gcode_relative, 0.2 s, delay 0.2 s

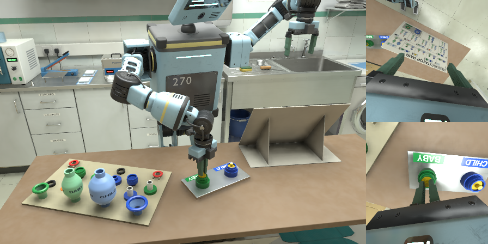R 502 -101 77, 0 0 -100, -49 87 0, 11. L 339 391 464, 0 0 -100, 0 100 0, 110. Base. Camera 1298 -424 700, -86 27 -43, 30 95 -1

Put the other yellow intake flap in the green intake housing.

T1 G91 G1 X0.2 Y0.0 Z-2.8 A0.0 B0.0 C0.0 S8.9
